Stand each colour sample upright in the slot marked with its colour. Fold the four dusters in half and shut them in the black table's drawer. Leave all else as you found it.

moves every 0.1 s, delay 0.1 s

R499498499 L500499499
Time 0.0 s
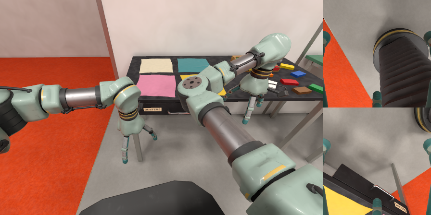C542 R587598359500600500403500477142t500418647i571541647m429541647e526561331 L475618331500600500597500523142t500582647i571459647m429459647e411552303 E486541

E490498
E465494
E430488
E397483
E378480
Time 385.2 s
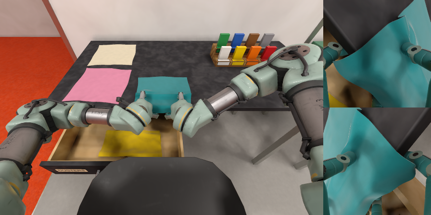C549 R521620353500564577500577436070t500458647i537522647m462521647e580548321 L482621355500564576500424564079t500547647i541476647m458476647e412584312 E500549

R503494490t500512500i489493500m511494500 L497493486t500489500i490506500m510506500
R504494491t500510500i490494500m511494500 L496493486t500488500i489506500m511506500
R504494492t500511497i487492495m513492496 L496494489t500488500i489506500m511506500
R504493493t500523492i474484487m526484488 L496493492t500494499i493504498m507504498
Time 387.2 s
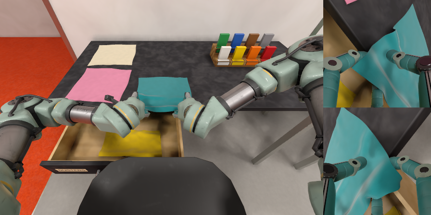C549 R527612348500564577500577436037t500473647i523514647m478513647e586542319 L476612348501564577501423564030t500526646i518489645m481489645e406579311 E500549

Li507497502m494496502
Li507497502m493496502
hold
L500499499i499500500m493496502
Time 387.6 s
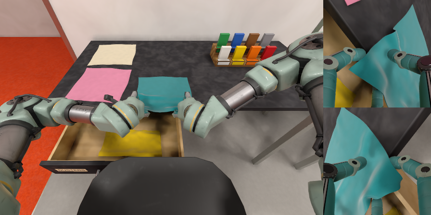C549 R527612348500564577500577436038t500473647i524514646m476514646e586541319 L476611348501564577500423564037t500527647i525486647m479488645e406578311 E500549

Li498501500m493495503
L501499499m493495503
Lm501500500
Ri500499500 Li498501500m503502499
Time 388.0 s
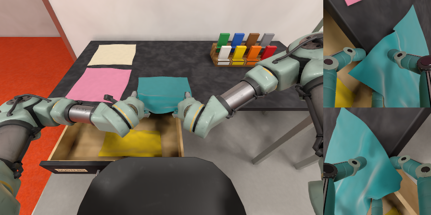C549 R526612348500564577500577436038t500473647i523514646m476514646e586540319 L476611348501564576501424564042t500527647i525486647m472484648e406578311 E500549

Rt500502500i499499500m501499500 Lt500498500i497502499m504503498
R500499499t500505500i496497500m504498500 L501499499t500495500i494503499m506504499
R500500498t500505500 L501500498
Rt500505500m504497500 L501501497t500495500i495503500
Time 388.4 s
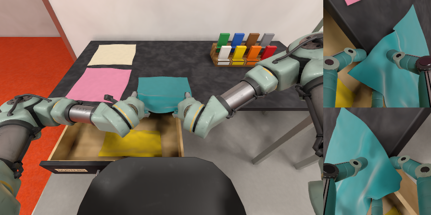C549 R527612348500564576500576436035t500476647i523514647m477513647e586540319 L476611348501564576501424564035t500524647i522486647m477487647e406578311 E500549

R500500498t500505500i495497500m504497500 L501501497t500495500i496503500m505503500
R500500496t500505500i495497500m504497500 L501501496t500495500i496503500
R500501495t500505500m505497500 L501501494t500495500i496503500m504502500
R500501493t500505500i495497500m505497500 L500500492t500495500i496503500m505503500
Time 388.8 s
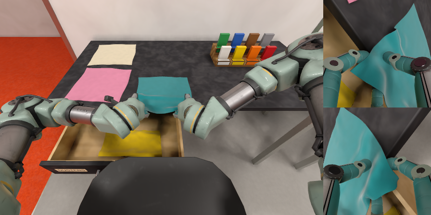C549 R527612347500564577500577436024t500482647i518511647m482510647e585541319 L476612348501564577501423564024t500518647i518490647m482490647e407579311 E500549

R500500493t500505500i495497500m505497500 L500500491t500495500i496503500
R501498492t500505500i495497500m505497500 L499499491t500495500i495503500m505503500
R501498492t500505500i495497500m505497500 L499499491t500495500i495503500m505503500
R501498492t500505500i495497500m505497500 L499499491t500495500i495503500m505503500
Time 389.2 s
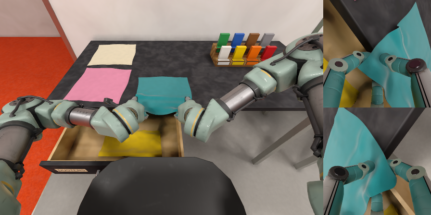C549 R527613345500564577500577436012t500488647i513508647m487507647e585541319 L476612345501564576501424564012t500512647i513493647m487492647e407579311 E500549

R501498493t500505500i495497500m505497500 L499499491t500495500i495503500m505503500
R501499494t500505500i495497500m505497500 L500499492t500495500i495503500m505503500
R501499495t500505499i495496499m506497499 Lt500494499i494503499m505503499
Rt500506499i494496499m507496499 L500499497t500493499i493504499m506504499
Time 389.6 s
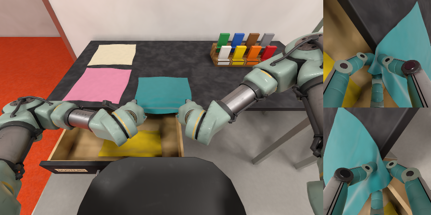C549 R527613344500564577500577436003t500492648i509505648m491505648e584541319 L475613343501564576501424564005t500509648i510494648m490494648e407580311 E500549

Rt500507499i493496499 L500499498t500497498i496502498m507504498
Rt500505498i495497497m506496497 Lt500494497i493505496m507504496
Rt500516491i481489487m519489487 Lt500483491i480512487m520512487
Rt500526483i470482475m531482475 Lt500474485i471518477m530518476
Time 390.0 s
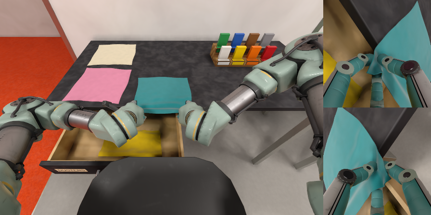C549 R527613343500564577500577436001t500493649i508505649m492505649e584541320 L475613342501564576501424564003t500509648i508494648m491494649e407580311 E500549

Rt500530480i465479469m535479469 Lt500470480i466521470m534520469
Lt500472481i470522471
Li474522473
Lm534521470
hold
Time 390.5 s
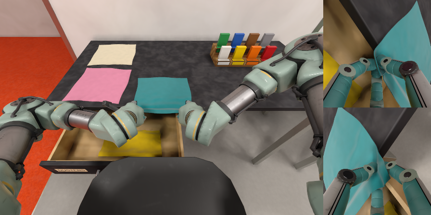C549 R527613343500564577500577436000t500494648i507505648m493505648e584541320 L475613342501564576501424564000t500506647i500493646m491494648e407580311 E500549

hold
Li475521474
Li476521475
hold
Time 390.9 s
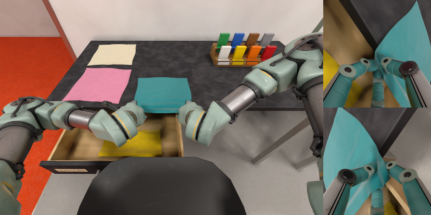C549 R527613343500564577500577436000t500494648i507505648m493505648e584541320 L475613343501564577501423564000t500507647i498494644m489496649e407580311 E500549

Li479520478m537517469
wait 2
R501494498 L499494499
R501488498499501500500 L499488499
R500480497498501500500 L499479499499499500500
R500472497497501500500 L500471499497499500500
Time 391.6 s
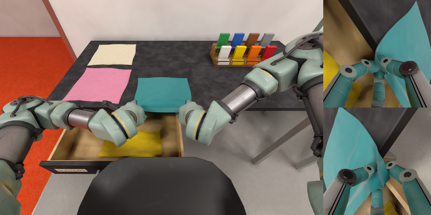C549 R527612343500565576500576435000t500494648i507505648m493505648e584540319 L475612342501564576501424564000t500506647i496494643m489498649e407579311 E500549

R500463497496500500500 L500462499495499500500
R501456497495500500500 L500455498494499500500
R501451497493500500500 L500450497493500500500
R501449496492500500500 L500448497492500500500e501446505
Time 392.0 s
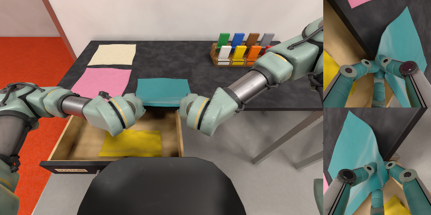C549 R527602342500567574499574433000t500494648i507505648m493504648e586530317 L475602343500568574500426568000t500506647i496495643m489498649e408568315 E500549

R501448497491500500500 L500448497491500500500
R500450497491500500500 L499450497492499500500
R500464497 L499464497494500500500
R500479498t500529480 L499479497
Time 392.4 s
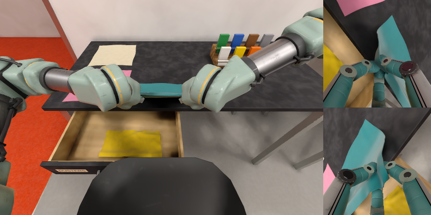C549 R527587342500574567500567426000t500494648i507505648m493504648e591516310 L475587342500574567500433574000t500506647i496495643m489498649e407551316 E500549

L500492498498500500500
hold
L500498499
hold
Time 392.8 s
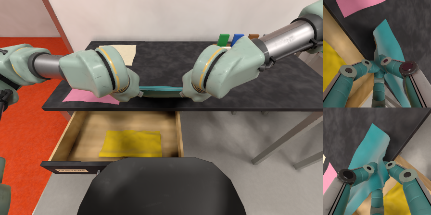C549 R527582341500576565500565424000t500494648i507505648m493504648e592512307 L475582342501576565500435576000t500506647i496495643m489498649e407545316 E500549

hold
hold
R500483498496500500500 L499483498497500500500
R500467497493500500500 L498468498493500501500
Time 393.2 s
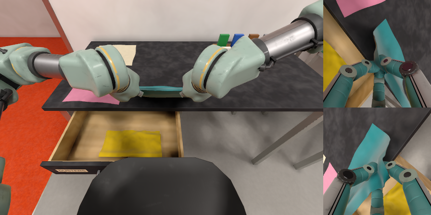C549 R527582341500576565500565424000t500494648i507505648m493504648e592512307 L475582341501576565500435576000t500506647i496495643m489498649e407545316 E500549

R499452496489500500500 L497453497490500501500
R497449495487500500500 L496449495487500501500
R494449494486500500500 L494449494486499500500e497463490
R491452494486500500500 L491452494485499500500e495468489
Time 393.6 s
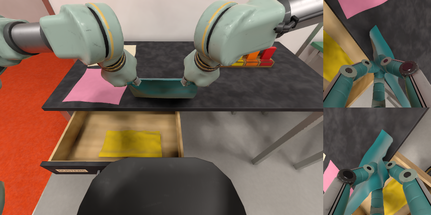C549 R526569340501583556500556417000t500494648i507505648m493504648e594504302 L475569341500583556501444583001t500506647i496495643m489498649e407534314 E500549

R483458493485500500500 L483459494485500499500e490474486
R474467493484500500500 L474467493484500500500e483480483
R465479493482500500500 L465480493483500500500
R459492494482500500500 L459492493482500500500
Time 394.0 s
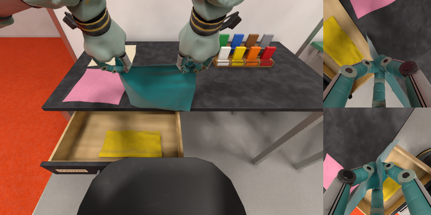C549 R521557338500591541499541409000t500494648i505503647m493504648e590496298 L469557338500591541500459591001t500507647i496495643m488498649e403524309 E500549

R457505496481500500500 L456505495481500500500
R457515497481500500500 L457514497481500500500e471509483
R460523498482500500500 L460522498482500500500e475513486
R464528499483500500500 L465527499484500500500
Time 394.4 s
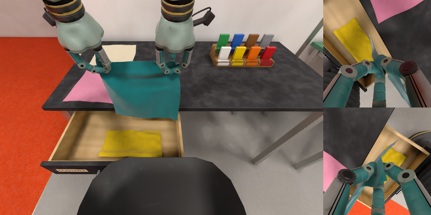C549 R507558336501598521499521402000t500493648i504503647m495506648e576496303 L456559337500598521500479598001t500506647i495495642m488500648e395525303 E500549

R471532499485500501500 L472531499486500500500
R478533500487500501500 L479532499488500501500
R486530500491500501500 L486529499491500501500
R492526499494500500500 L492525499494499501500
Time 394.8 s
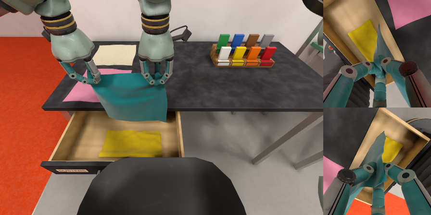C549 R498569336500600504499504400000t500493648i504503647m495506648e565503310 L446569336500600505500495600001t500506647i494495642m488501648e389530300 E500549

R497519499497500500500 L496518499496500500500i482519480
R499514498 L499513499
L500506499499500500500
hold
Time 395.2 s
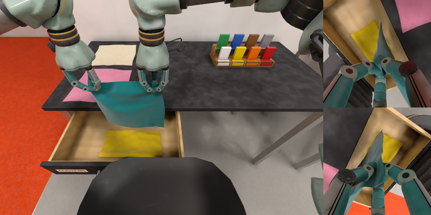C549 R496576336500600500499500400000t500493648i504503647m495506648e562508313 L445576336500600500500500600001t500506647i494495641m488501648e387535300 E500549

hold
L501499499
hold
hold
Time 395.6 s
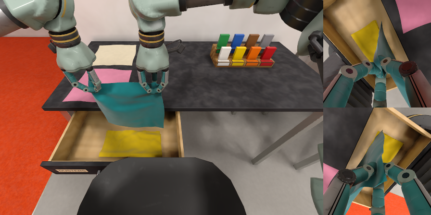C549 R496576336500600500499500400000t500493648i504503647m495506648e562509314 L444576336500600500500500600001t500506647i494495641m488501648e387536300 E500549

hold
hold
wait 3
R500502499 L499502499
R499506499499499500500 L498506499
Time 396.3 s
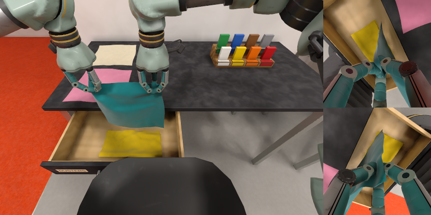C549 R496576336500600500499500400000t500493648i504503647m495506648e562509314 L445576336500600500500500600001t500506647i494495641m488501648e387536301 E500549

R497512498 L496511498
R496516496 L495515497
R497519491 L496519492
R499521486 L498521487
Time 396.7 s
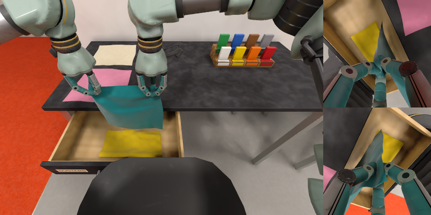C549 R494580335500600499500499400000t500493648i504503647m495506648e561511315 L443580336500600500500500600001t500506647i494495641m488501648e386539300 E500549

R500522482 L500521482
R501521480 L501520479
R501520479 L501520478
R501520478 L501520478
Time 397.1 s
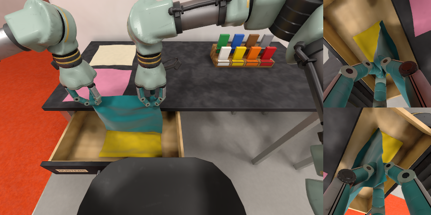C549 R494588330500600500500500400000t500493648i504503647m495506648e561514316 L443587330500600500500500600001t500506647i494495641m488501648e383543298 E500549

R502520477 L500520478
R502520477e499507503 L501520478
R501520477e498506503 L501520478
R501520478 L501520478
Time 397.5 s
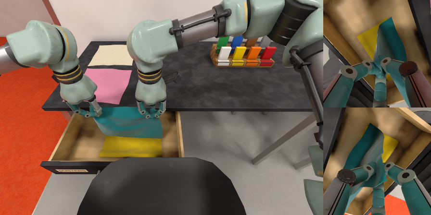C549 R494595323500600500500500400000t500493648i504503647m495506648e562516317 L443595324500600500500500600001t500506647i494495641m488501648e380548296 E500549

R501520478 L500520478
R501520478 L500520478
R501520478 L500520478
R501519478 L501519478
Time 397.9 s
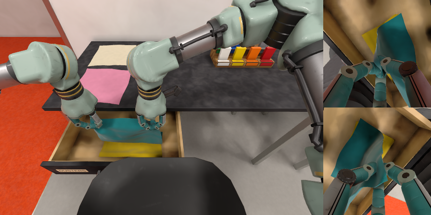C549 R494602316500600500500500400000t500493648i504503647m495506648e560518318 L443602317500600500500500600001t500506647i494495641m488501648e378552293 E500549

R501519478 L501519478
R502519478 L501518479e496518494
R502517480 L500517481
R501515483 L500515484
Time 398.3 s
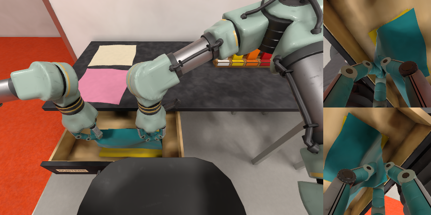C549 R494608310500600500500500400000t500493648i504503647m495506648e558521320 L443608310500600500500500600001t500506647i494495641m488501648e376556291 E500549

R501511487 L500511487
R501508489 L501508490
L501504493
R501502496
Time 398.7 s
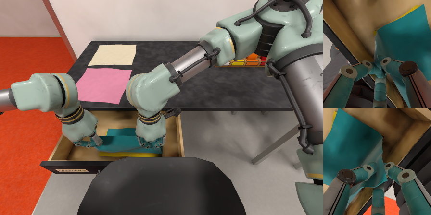C549 R494612306500600500500500400000t500493648i504503647m495506648e556523320 L443612306500600500500500600001t500506647i494495641m488501648e376560290 E500549

hold
hold
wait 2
R502500501 L500500502
R502502504 L501502505
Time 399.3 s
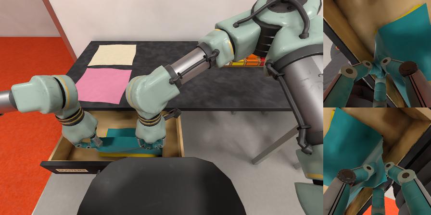C549 R494612305500600499500499400000t500493648i504503647m495506648e556524320 L443612306500600500500500600001t500506647i494495641m488501648e375561289 E500549

R502505508 L501504510
R502507512 L501505514501501500500
R502509515501500501500 L501506517
R502510516 L501508519
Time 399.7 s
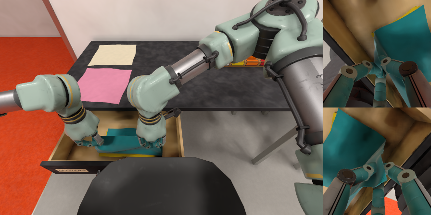C549 R494614307500600499500499400000t500493648i504503647m495506648e556525321 L443614308500600500500500600001t500506647i494495641m488501648e376562290 E500549

R502512516 L501510519
R502513517 L501512520
R502514516 L501513519
R502514516 L501515518
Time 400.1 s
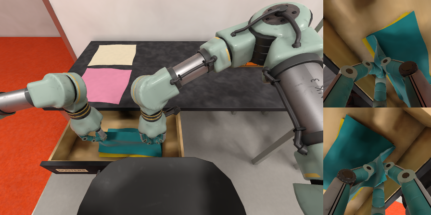C549 R494618313499600500500500400000t500493648i504503647m495506648e558530322 L443617315500600500501500600001t500506647i494495641m488501648e377565291 E500549

R502515516 L501515517
R502515516 L501515517
R502516516 L501515517
R502516514 L501517516
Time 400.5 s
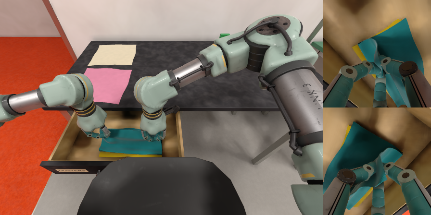C549 R495623318499600500500500400000t500493648i504503647m495506648e559535323 L443622321500600500501500600001t500506647i494495641m488501648e379569292 E500549

R502517513 L501518514
R502518512 L501519513
R502518512 L501518512
R502518511 L501518511
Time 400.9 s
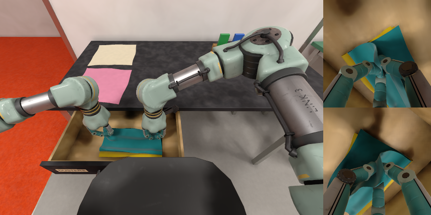C549 R495629323499600500500500400000t500493648i504503647m495506648e559541324 L443628326500600500501500600001t500506647i494495641m488501648e381574293 E500549

R502516509 L501516509
R502514507 L501514507
R501510504 L500510505
R501508502 L500507502
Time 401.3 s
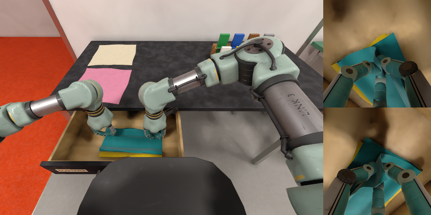C549 R495634327499600500500500400000t500493648i504503647m495506648e559546324 L443634330500600500501500600001t500506647i494495641m488501648e383578293 E500549

L500504501
hold
hold
hold
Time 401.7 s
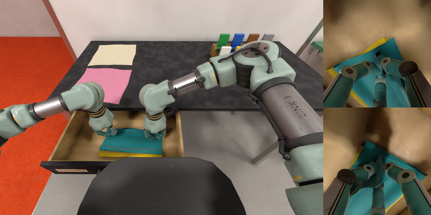C549 R495637327499600500500500400000t500493648i504503647m495506648e559548325 L443637330500600500501500600001t500506647i494495641m488501648e384579293 E500549

hold
Rt500529480i469482472m532478470 Lt500474482i482517481m537514471
R501499500500500499500t500517487i480488482m521485480 L500498499499499501500t500485489i492512490m527508481
Rt500495496i503501495m498498494 Lt500507497i513499501m505496494
R501498499t500479499i519511500m481508499 Lt500523499i528491505m488486498
Rt500480499i523513501m478510500 L501497499t500523500i530490506m485483499
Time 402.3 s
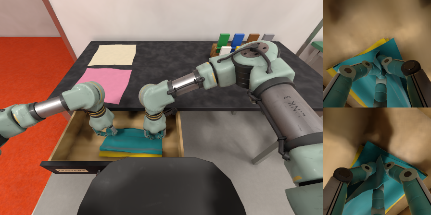C549 R495637328500600500500500400000t500491646i506503644m495506645e559548325 L443637331500600500500500600003t500509646i496495640m487501646e384579294 E500549

R501497499t500479500i522513502m479510502 Lt500521501i529489505m484484501
R501496499t500491500i510506501m490505501 L502496499t500508501i514495502m492493501
Rt500497500m497502500 L501496499i506498501
R500496499i499500500 L501496499t500499500
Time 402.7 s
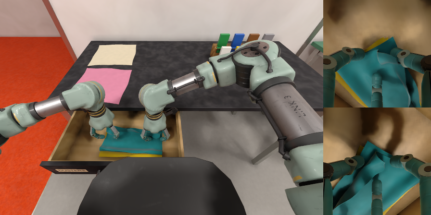C549 R495636327500600500500500400046t500469646i527516646m474515647e559547325 L443636330499600500500500600046t500532647i527485646m473484646e384579294 E500549

R500496499 L501495499i499500500
R500495499 L501495499t500499500
R501494499 L501494499
R501493499 L501493499
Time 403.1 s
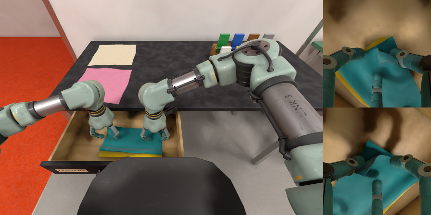C549 R495635327500600500500500400045t500470646i526515646m474515647e559547325 L443635330499600500500500600045t500530647i526485647m474484646e384578294 E500549

R501491499 L501491499
R501487499 L501487499
R501483499 L500483499
R501477499 L500477499
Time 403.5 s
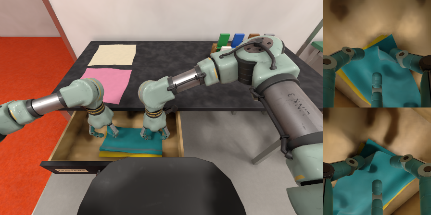C549 R495633327500600500500500400044t500470646i526515646m474515647e559545324 L443633330500600500500500600045t500530647i526485647m474484646e384577294 E500549

R500472498 L501472498
R500467497 L501466497
R501463497 L501462497
R501459496 L500459496
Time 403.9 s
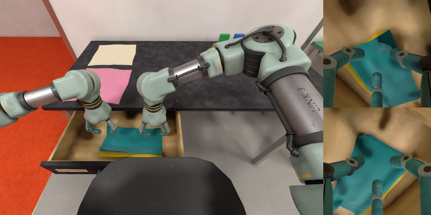C549 R495624327500600500500500400044t500470646i526515646m474515647e560539324 L443624330500600500500500600045t500530647i526485647m474484646e383571296 E500549

R501458496 L501458496
R501459496 L501459496
R500463497 L501462497e501478504
R501468497 L501468498
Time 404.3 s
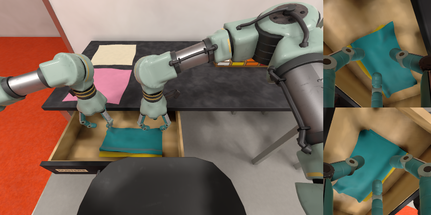C549 R495611326500600500500500400044t500470646i526515646m474515647e561529322 L443611329500600500500500600045t500530647i526485647m474484646e382561297 E500549

R501475498 L501474498
R501484498 L501483499
hold
R501496499
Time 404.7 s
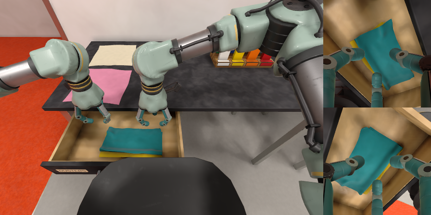C549 R495604326500600500500500400044t500470646i526515646m474515647e562523320 L443604329500600500500500600045t500530647i526485647m474484646e382556298 E500549

hold
hold
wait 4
B498502500
B492508500
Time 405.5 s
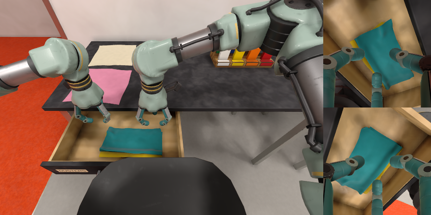C549 R495604326500600500500500400044t500470646i526515646m474515647e562523320 L443604329500600500500500600045t500530647i526485647m474484646e382556298 E500549

B487513500
R499498497 L499498496 B488512500
B494508500
B499511500
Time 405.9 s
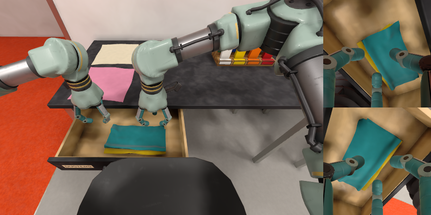C549 R495603326501600501500501400044t500470646i526515646m474515647e563523321 L444604329500600500500500600045t500530647i526485647m474484646e383556299 E500549

B502521500
B502534500
B502545501
B502554501
